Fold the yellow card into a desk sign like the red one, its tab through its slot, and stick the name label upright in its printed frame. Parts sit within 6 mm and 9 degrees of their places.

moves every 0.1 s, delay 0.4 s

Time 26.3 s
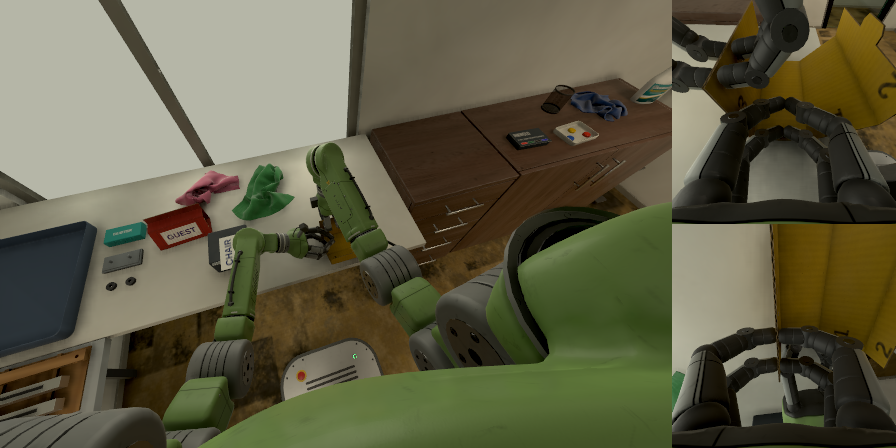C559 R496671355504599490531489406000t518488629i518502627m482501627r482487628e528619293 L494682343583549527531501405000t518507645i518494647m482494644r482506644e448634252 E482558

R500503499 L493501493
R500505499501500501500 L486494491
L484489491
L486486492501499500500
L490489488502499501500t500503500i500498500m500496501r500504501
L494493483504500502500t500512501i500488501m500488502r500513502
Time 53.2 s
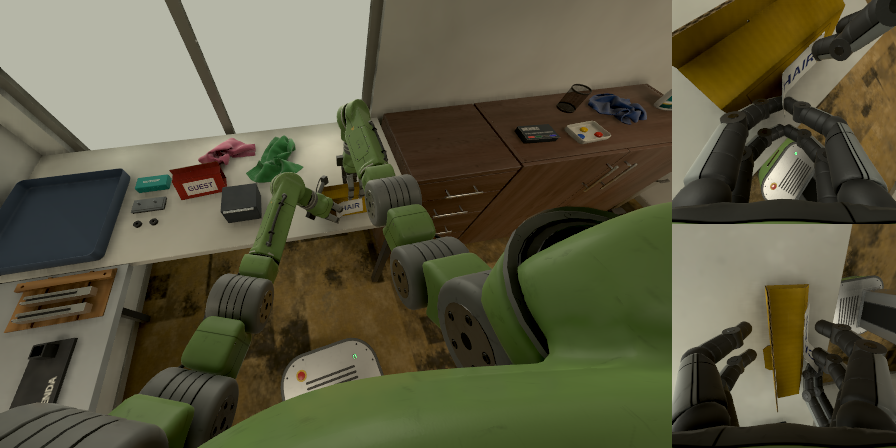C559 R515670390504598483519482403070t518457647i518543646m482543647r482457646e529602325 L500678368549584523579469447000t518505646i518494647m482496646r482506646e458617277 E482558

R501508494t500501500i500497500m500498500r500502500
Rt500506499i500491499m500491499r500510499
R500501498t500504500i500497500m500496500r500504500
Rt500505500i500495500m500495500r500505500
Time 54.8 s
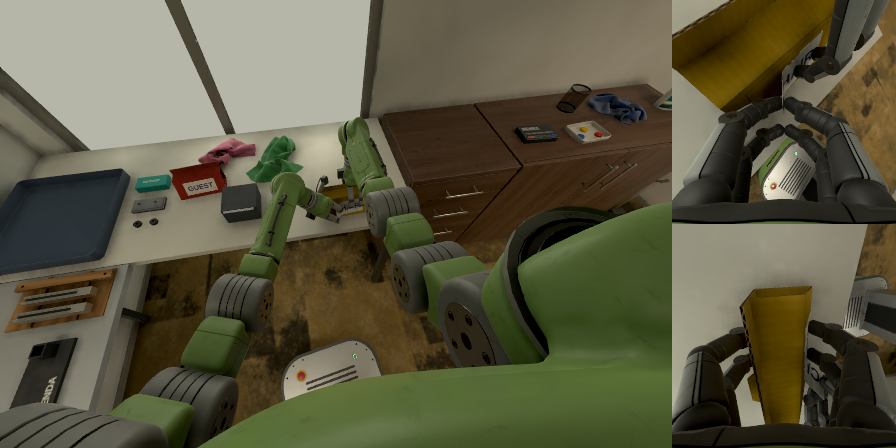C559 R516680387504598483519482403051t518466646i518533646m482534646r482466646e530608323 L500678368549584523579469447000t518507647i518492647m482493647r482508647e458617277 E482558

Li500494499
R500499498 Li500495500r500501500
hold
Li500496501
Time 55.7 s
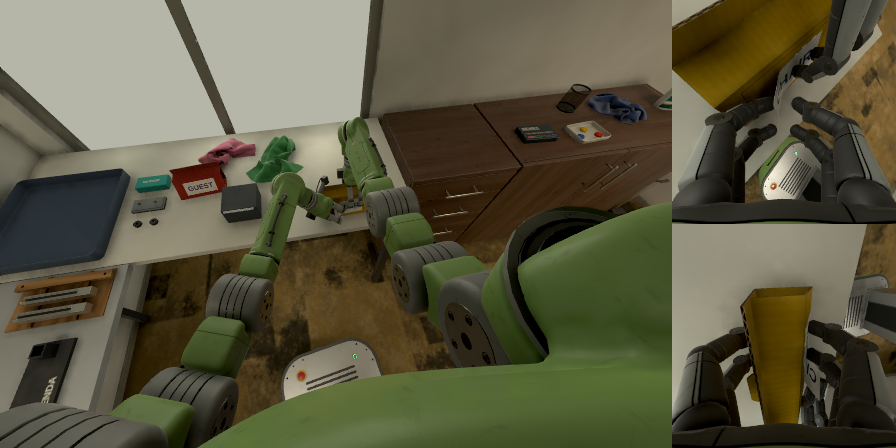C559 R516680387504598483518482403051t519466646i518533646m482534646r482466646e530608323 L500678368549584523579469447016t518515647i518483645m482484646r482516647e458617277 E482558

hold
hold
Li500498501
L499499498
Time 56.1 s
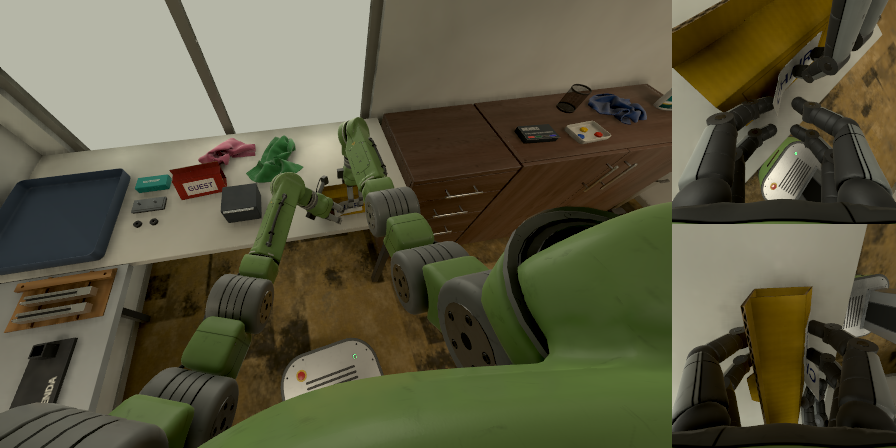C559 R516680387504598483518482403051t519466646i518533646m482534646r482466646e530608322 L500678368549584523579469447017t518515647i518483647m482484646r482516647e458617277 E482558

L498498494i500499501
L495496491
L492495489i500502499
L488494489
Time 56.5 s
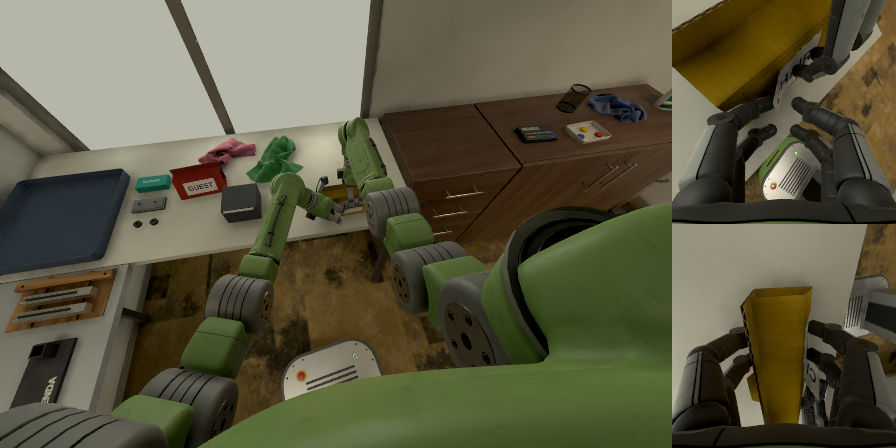C559 R516680387504598483518483403051t519466646i518533646m482534646r482466646e530608322 L500678368549584523579469447017t518515647i518482647m482484646r482516647e458617277 E482558

L485493491i500502499
L482490494
L479488496
L476486496
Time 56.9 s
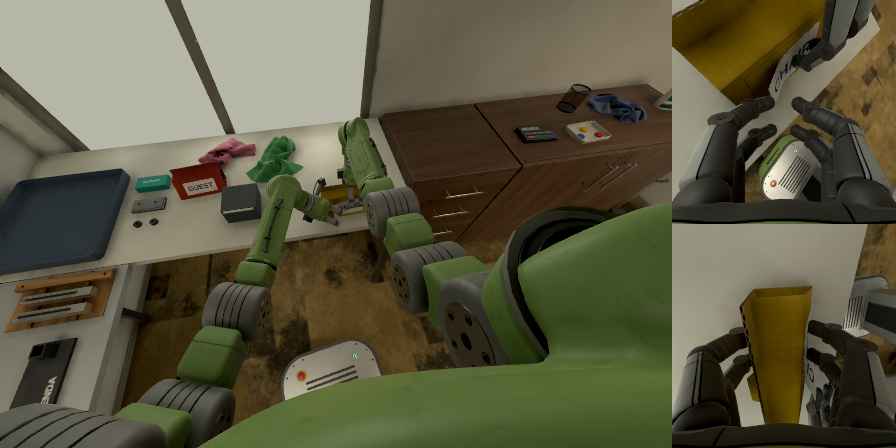C559 R516680387504598483519482403051t518466646i518533646m482534646r482466646e530608322 L497676364549584523579469447017t518516647i518482647m482484646r482516647e456618273 E482558

L473484497
L472484498
L481489499
hold
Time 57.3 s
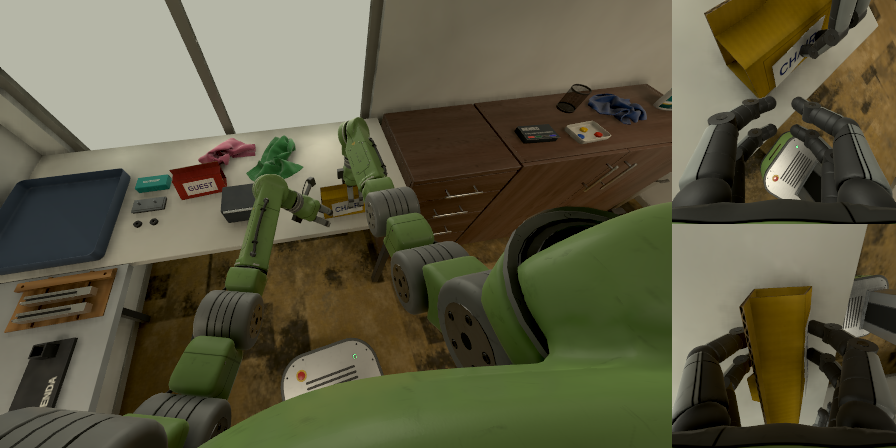C559 R516680387504598483519482403051t518466646i518533646m482534646r482466646e530608323 L489672362549584523579469447016t518516647i518483647m482484646r482516647e454618270 E482558

L500499499
hold
hold
hold
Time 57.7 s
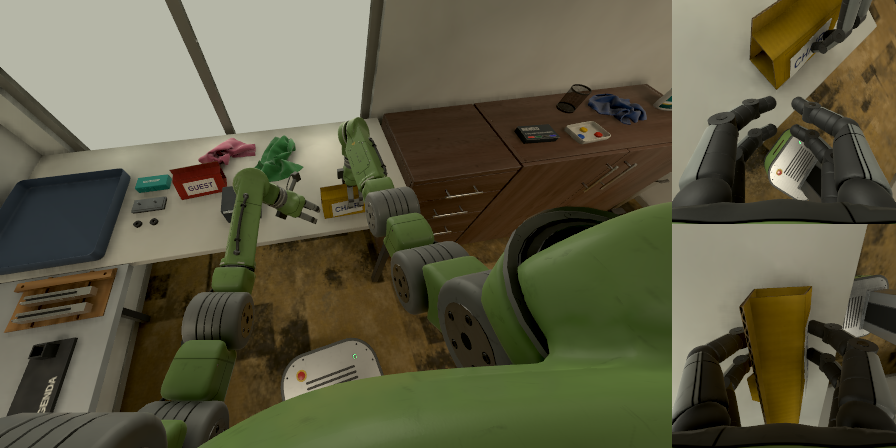C559 R516680387504598483519482403051t518466646i518533646m482534646r482466646e530608323 L480667362549584523579469447016t518516647i518483647m482484646r482516647e450616269 E482558

Rt500506499i500490498m500490498r500510498
Rt500499500i500499500m500499500r500501500
Ri500501500m500501500r500499500
Rt500499500i500502500m500501500r500499500
Rt500498500i500502500m500502500r500498500
Rt500497500i500502500m500503500r500497500
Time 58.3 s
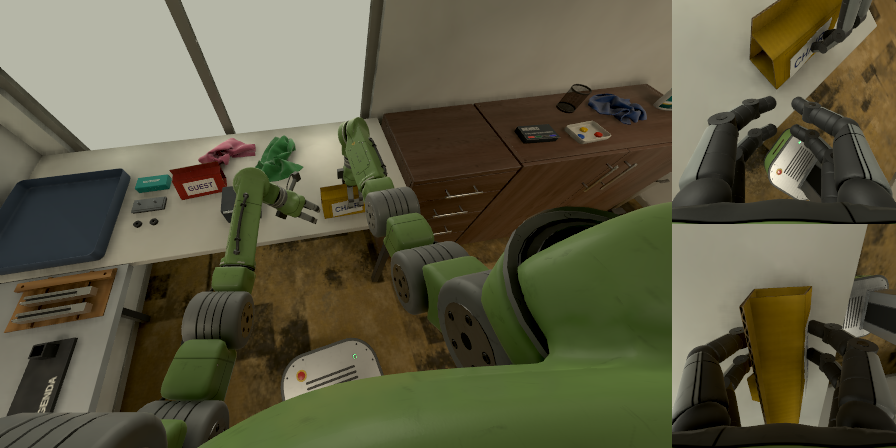C559 R516680387504598483519482403051t518465646i518533646m482534646r482466646e530608323 L480667362549584523579469447016t518516647i518483647m482484646r482516647e450616270 E482558

Rt500495500i500506500m500505500r500495500
Rt500497500
hold
hold
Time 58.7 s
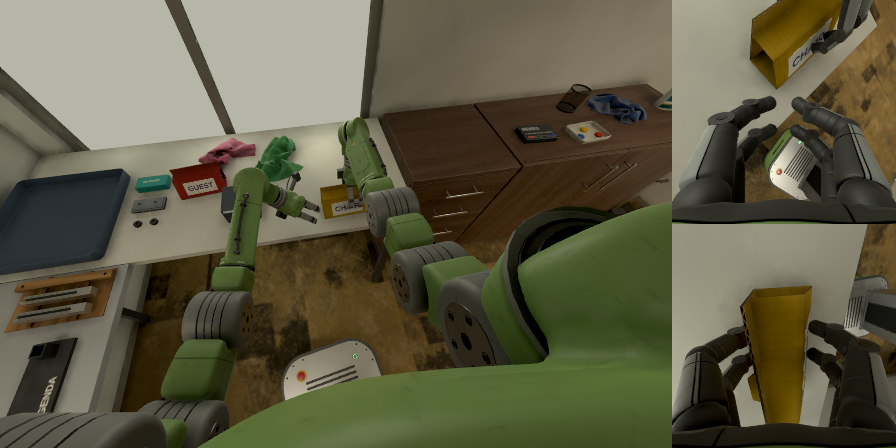C559 R516680387504598483519482403057t518463646i518535646m482536646r482463646e530608322 L480667362549584523579469447016t518516647i518483647m482484646r482516647e450616270 E482558

R497499498
R491499497
R487498496
R486498496
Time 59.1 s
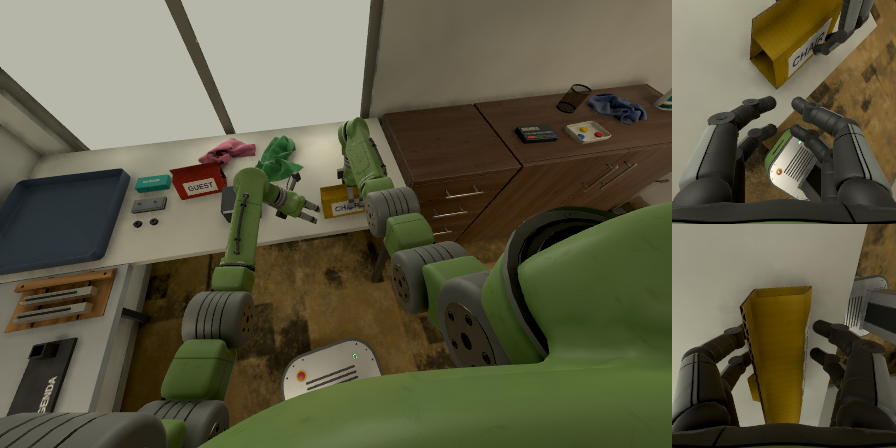C559 R516680387504598483519482403065t518459646i518540646m482540646r482459646e530608323 L480667362549584523579469447016t518516647i518483647m482484646r482516647e450616270 E482558

R488498497
hold
hold
hold
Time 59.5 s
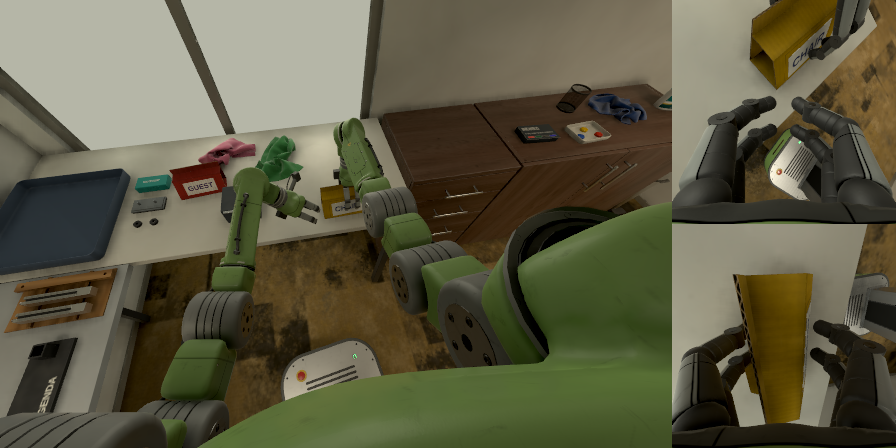C559 R512680386504598483519482403065t518459646i518541646m482540646r482459646e528608322 L480667362549584523579469447016t518516647i518483647m482484646r482516647e450616270 E482558

Rt500505500i500495500m500495500r500505500
hold
Rt500505500i500495500m500495500r500505500
Rt500505500i500495500m500495500r500505500
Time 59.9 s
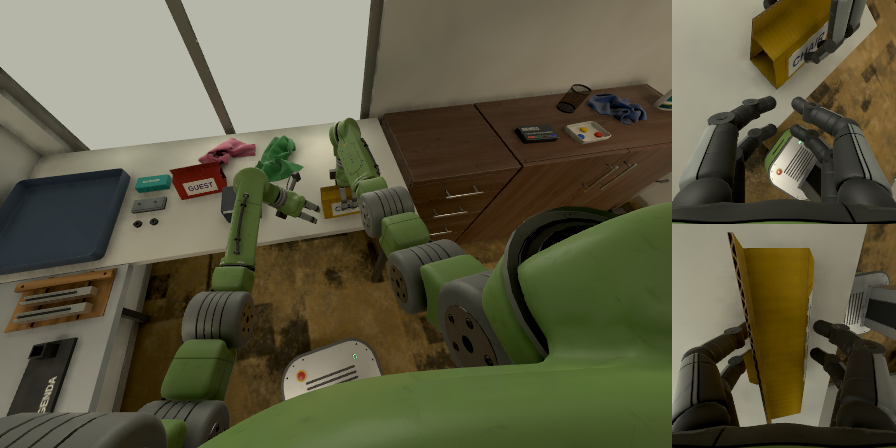C559 R510680386504598483519482403065t518459646i518541646m482540646r482459646e527608322 L480667362549584523579469447016t518516647i518483647m482484646r482516647e450616270 E482558

Rt500501500i500499500m500499500r500501500
Rt500504500i500494500m500494500r500506500
Rt500509499i500487498m500486498r500513498
Rt500514497i500479495m500479495r500520495
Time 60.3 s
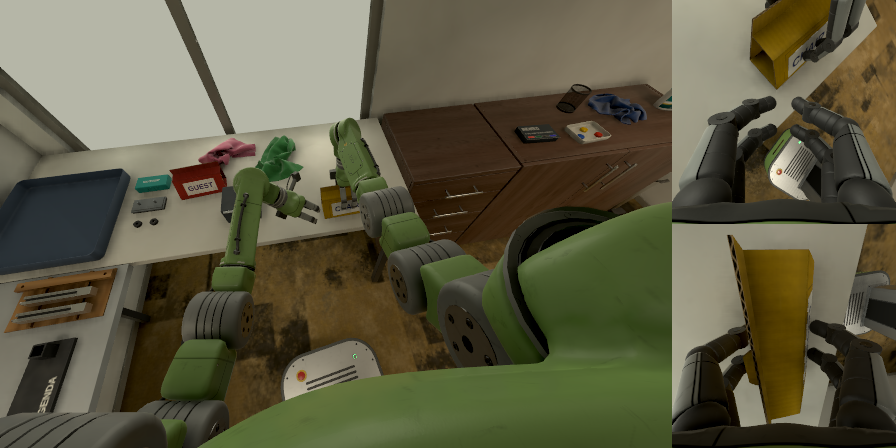C559 R510680386504598483519482403056t518464646i518536646m482536646r482464646e527608322 L480667362549584523579469447016t518516647i518483647m482484646r482516647e450616270 E482558

Rt500507498i500490498m500490498r500509498
Rt500499500i500502500m500502500r500499500
Rt500498500i500503500m500503500r500497500
Rt500497500i500503500m500503500r500497500
Rt500497500i500503500m500503500r500497500
Rt500497500i500504500m500503500r500497500
Rt500496500i500504500m500504500r500496500
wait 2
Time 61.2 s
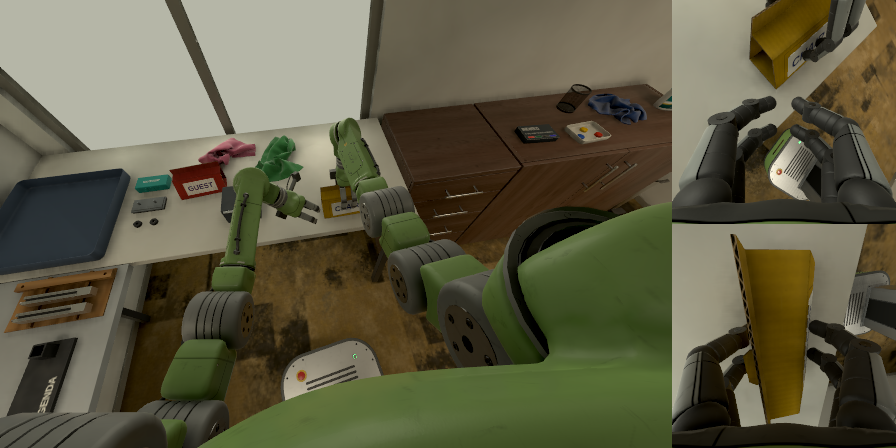C559 R510680386504598483519482403057t518464646i518536646m482536646r482464646e527608322 L480667362549584523579469447016t518516647i518483647m482484646r482516647e450616270 E482558

hold
R496499498m500501500
R489499496
R483499495
R481499494
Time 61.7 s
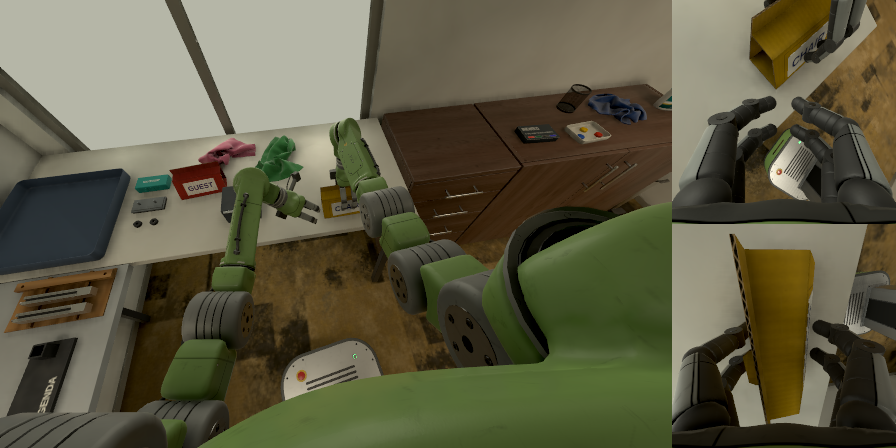C559 R510680386504598483519482403064t518460646i518540646m482540646r482460646e527608322 L480667362549584523579469447016t518516647i518483647m482484646r482516647e450616270 E482558

R485499495
hold
hold
hold
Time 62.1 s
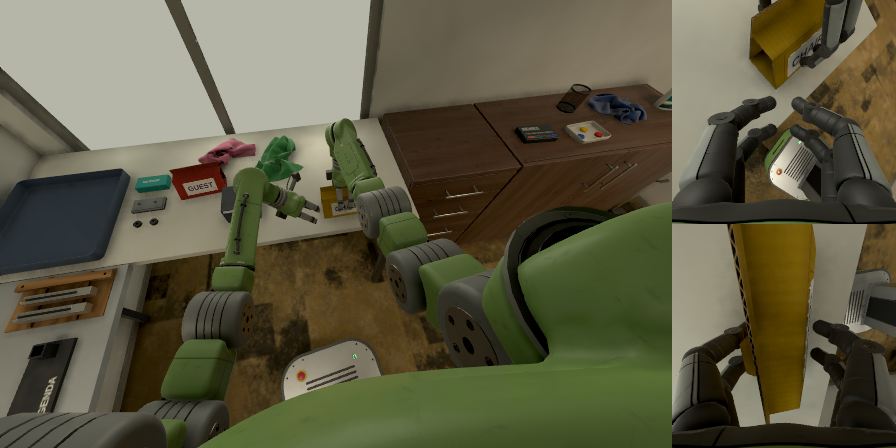C559 R506680385504598483519482403065t518459646i518540646m482541646r482460646e525608322 L480667362549584523579469447016t518516647i518483647m482484646r482516647e450616270 E482558

Rt500505500i500495500m500495500r500505500
hold
Rt500505500m500495500
Rt500505500i500495500m500495500r500505500
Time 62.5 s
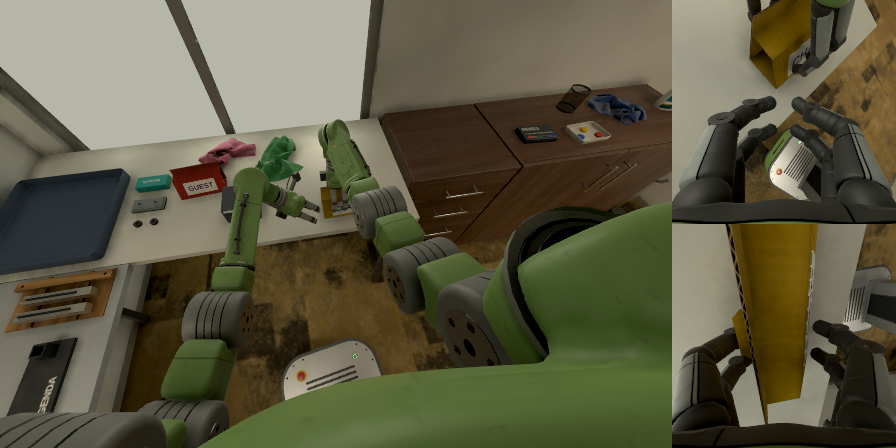C559 R502680384504598483519482403065t518459646i518540646m482541646r482460646e523608322 L480667362549584523579469447016t518516647i518483647m482484646r482516647e450616270 E482558

Rt500502500i500497500m500497500r500503500
Rt500506499i500491499m500491499r500509499
Rt500511498i500483497m500483497r500516497
Rt500514497i500479495m500479495r500520495
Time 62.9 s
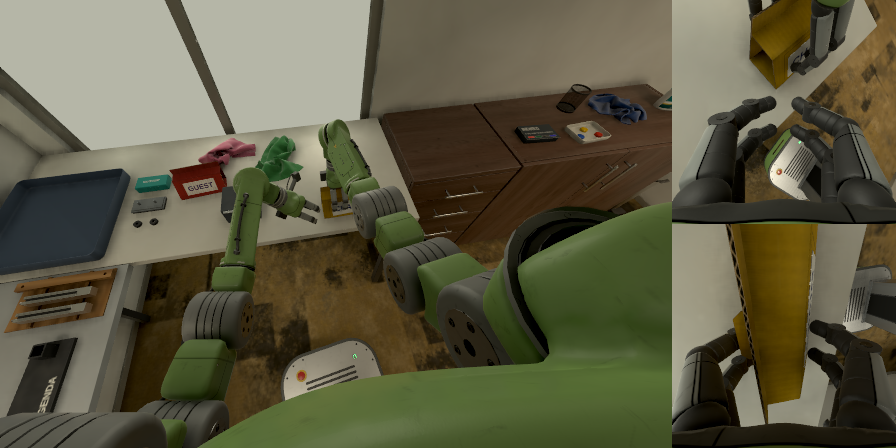C559 R502680384504598483519482403056t518464646i518536646m482536646r482464646e523608322 L480667362549584523579469447016t518516647i518483647m482484646r482516647e450616270 E482558

Rt500507499i500490498m500490498r500510498
Rt500499500i500501500m500501500r500499500
Rt500498500i500502500m500502500r500498500
Rt500497500i500503500m500503500r500497500
Rt500497500i500503500m500503500r500497500
Rt500497500i500503500m500503500r500497500
Rt500494500i500506500m500506500r500494500
hold
Ri500504500m500504500r500496500
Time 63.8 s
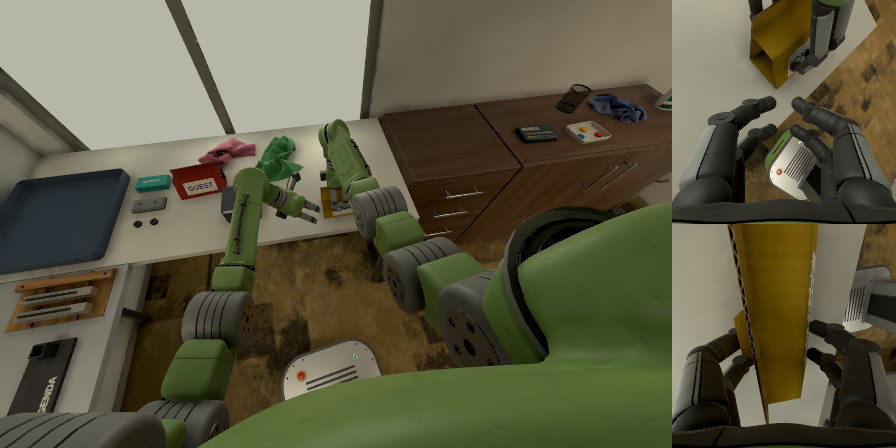C559 R502680384504598483519482403056t518464646i518536646m482536646r482464646e523607322 L480667362549584523579469447016t518516647i518483647m482484646r482516647e450616270 E482558

hold
R500497499
R499494501m500501500
R499489503
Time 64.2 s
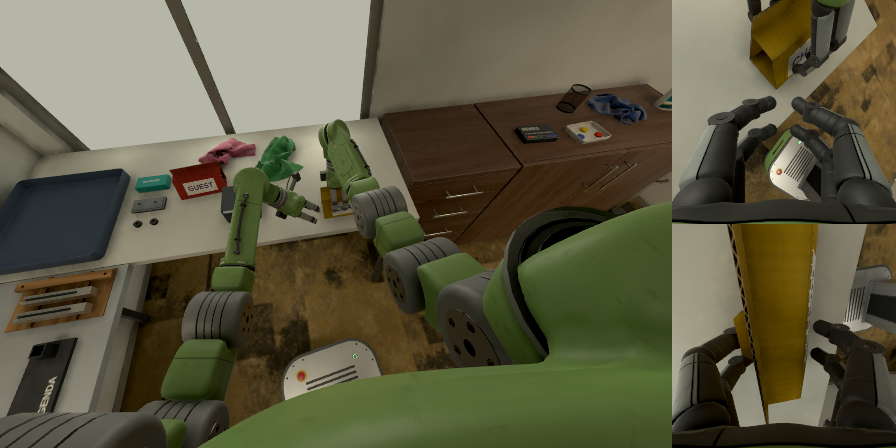C559 R502680384504598483519482403068t518458646i518542646m482542646r482458646e523608322 L480667362549584523579469447016t518516647i518483647m482484646r482516647e450616270 E482558

R499484504
R500478504
R501471504
R502469503501500500500
R504471503502500500500
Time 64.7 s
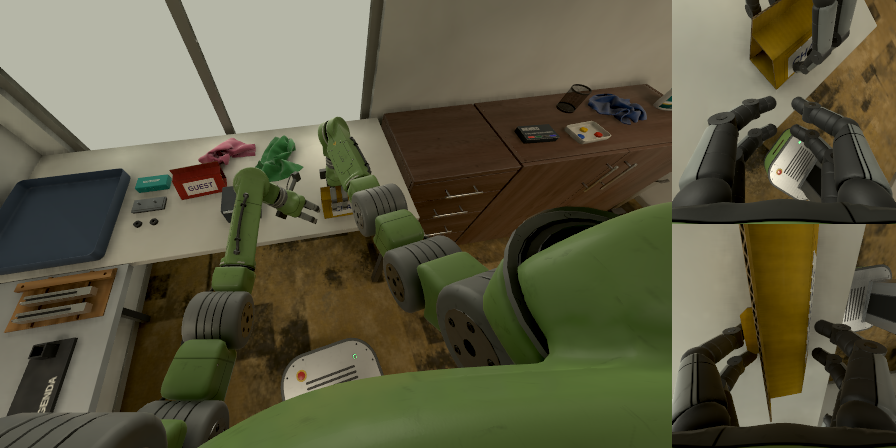C559 R502678385504598483519483403069t518457646i518542646m482543646r482458646e523606323 L480667362549584523579469447016t518516647i518483647m482484646r482516647e450616270 E482558

R506475503503500501500
R508478503506500501500
R510480502508500501500
R512483502510500502500
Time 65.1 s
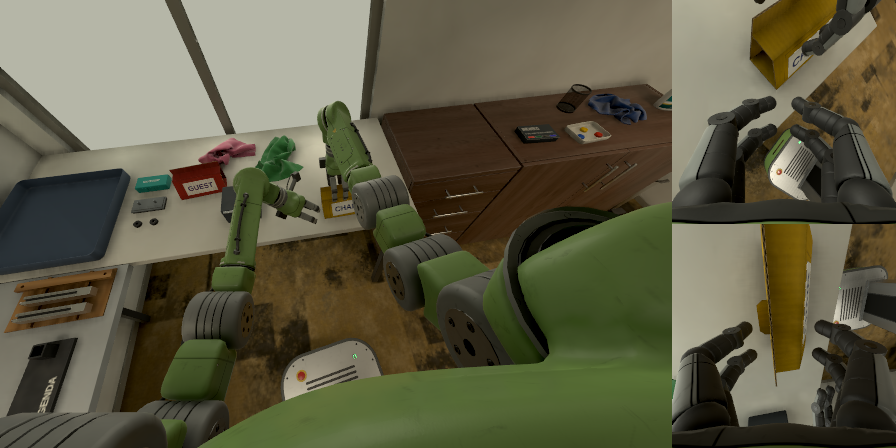C559 R502667388503599484519483403069t518457646i518542646m482543646r482458646e523601324 L480667362549584523579469447016t518516647i518483647m482484646r482516647e450616270 E482558

R511488501509500502500
R506494500
hold
hold
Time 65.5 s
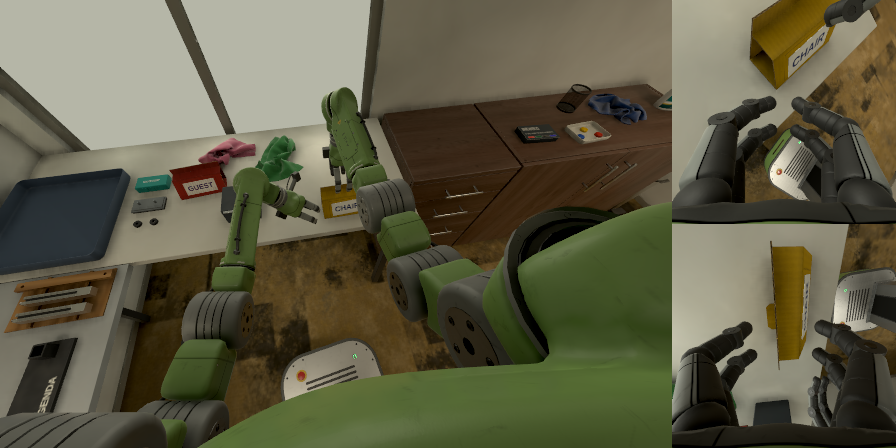C559 R505657390502600492519492402069t518457646i518542646m482543646r482458646e526602321 L480667362549584523579469447016t518516647i518483647m482484646r482516647e450616270 E482558

hold
hold
R502492497t500497500i500503500m500502500r500497500 L496492495t500503500i500498500m500498500r500502500
R504486496t500492500i500509500m500508500r500492500 L493487492t500508500i500493500m500492500r500508500
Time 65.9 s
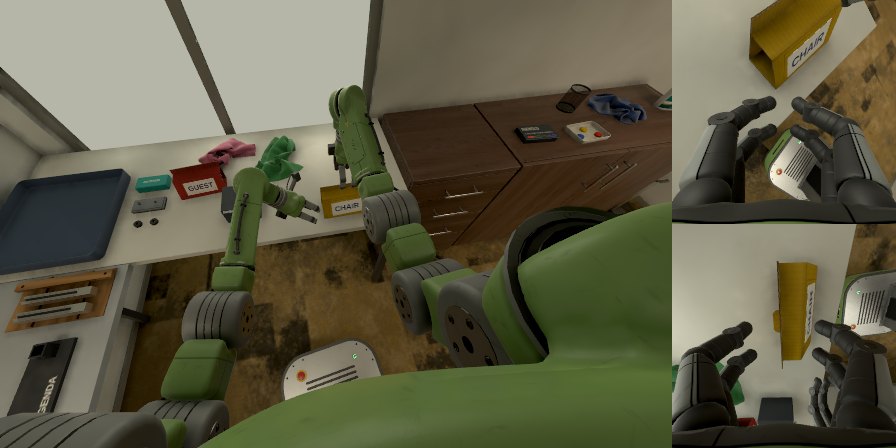C559 R508654391500600500519500402069t518457646i518542646m482543646r482458646e528604318 L480667362549584523579469447016t518516647i518483647m482484646r482516647e450616270 E482558

R505483496t500490500i500510500m500510500r500490500 L491485490t500513500i500487500m500487500r500513500
R505483496 L490485491t500514500i500485500m500485500r500515500
R505483497i500504500 L490485492
R504483497 L491485492
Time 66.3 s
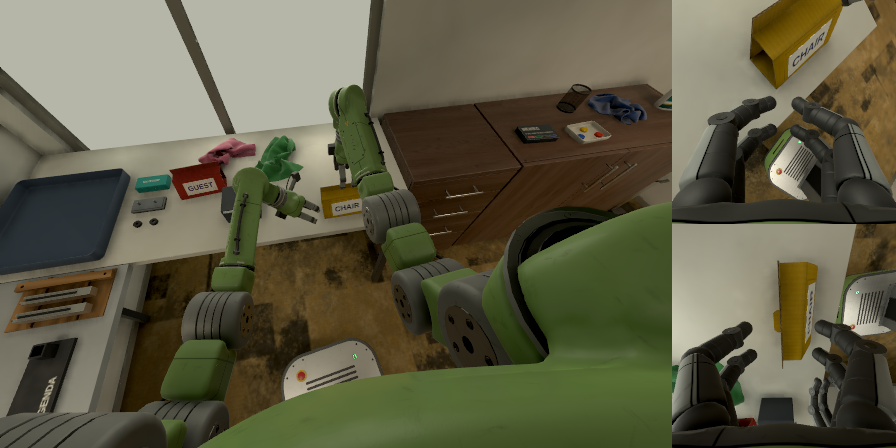C559 R508653391500600500519500402070t519457646i518543646m482543646r482457646e528604317 L480666361549584523579469447017t518516647i518483647m482484646r482516647e450616269 E482558

R504483497 L491485492
R505484497 L492486491e497499498
R503490497 L495491494
hold
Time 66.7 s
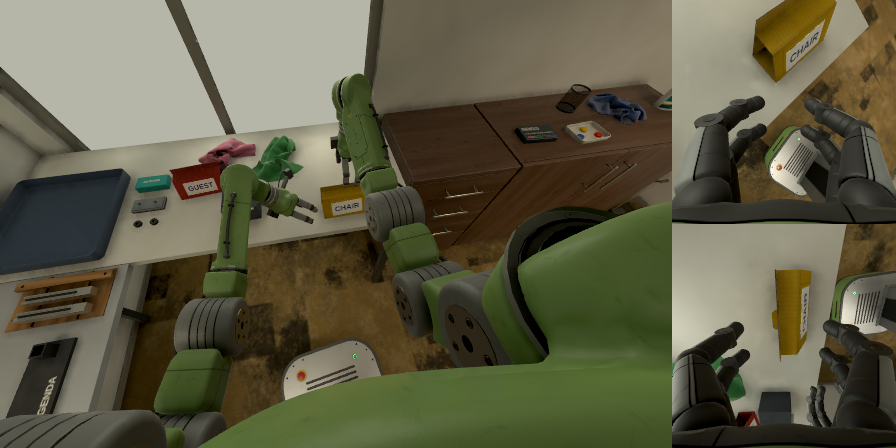C559 R510646390500600500519500402089t519447647i518552646m482552647r482448646e529601317 L476660358549584523579469447046t518531647i518469647m482469647r482531647e448615266 E482558

hold
hold
R500499499 L500499499
hold
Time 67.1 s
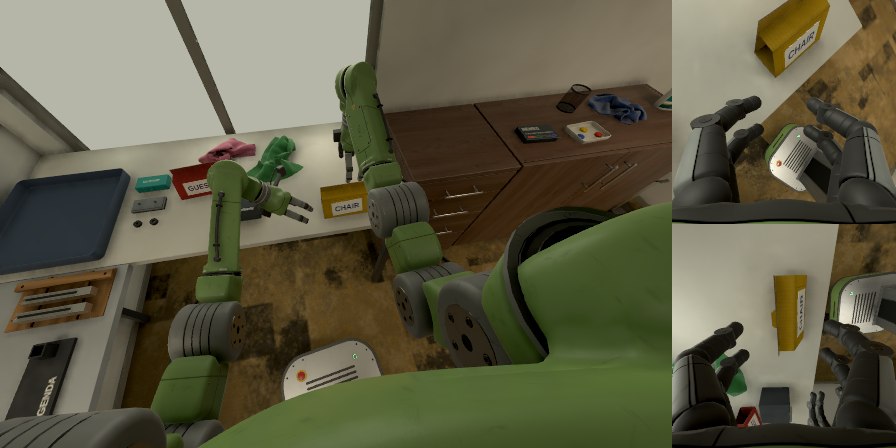C559 R512640389500600500519500402090t519447646i518553646m482553647r482448646e530598317 L472655355549584523579469447050t518533647i518467647m482467647r482533647e447614264 E482558

hold
hold
hold
hold
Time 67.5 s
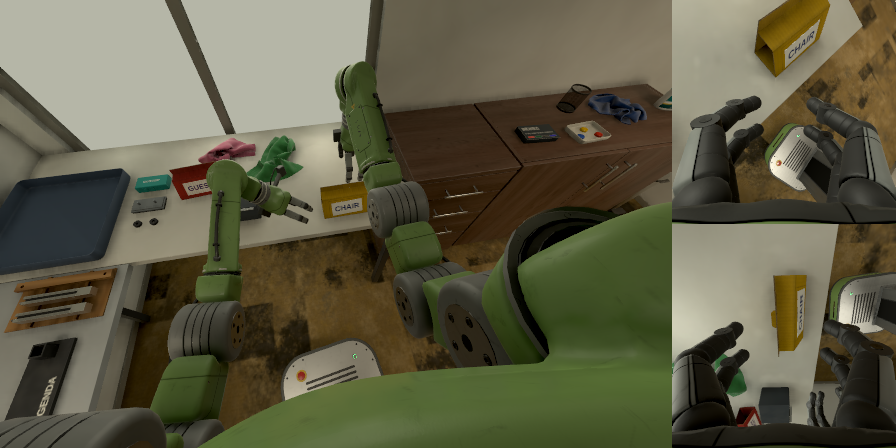C559 R512641389500600500519500402090t519447646i518553646m482553647r482448646e530597316 L472655355549584523579469447050t518533647i518467647m482467647r482533647e447614264 E482558

hold
hold
hold
hold
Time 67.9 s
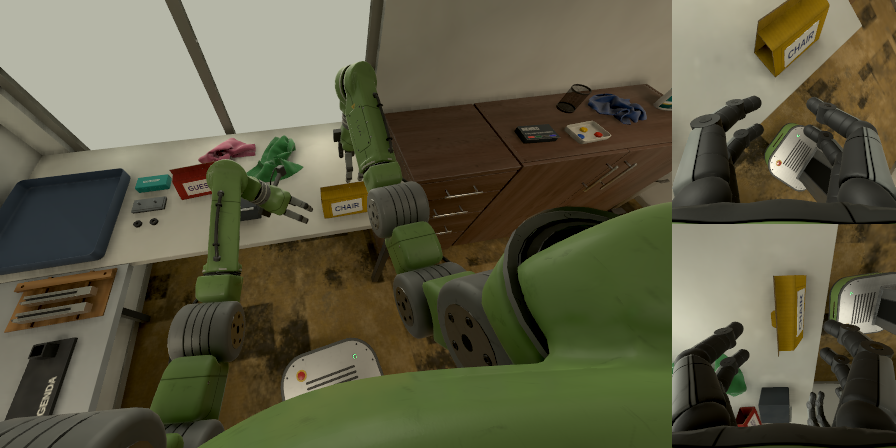C559 R512640389500600500519500402090t519447646i518553646m482553647r482448646e530597317 L472654355549584523579469447050t518533647i518467647m482467647r482533647e447614264 E482558

hold
hold
hold
hold
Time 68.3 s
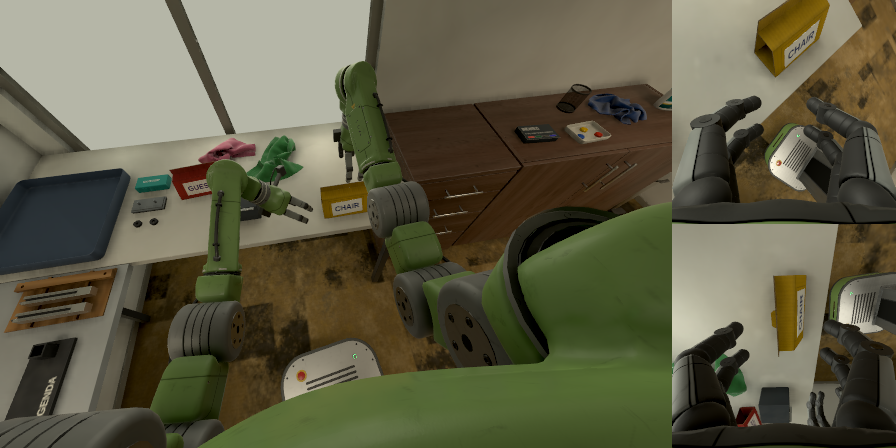C559 R512640389500600500519500402090t519447646i518553646m482553647r482448646e530597317 L472654355549584523579469447050t518533647i518467647m482467647r482533647e447614264 E482558

done
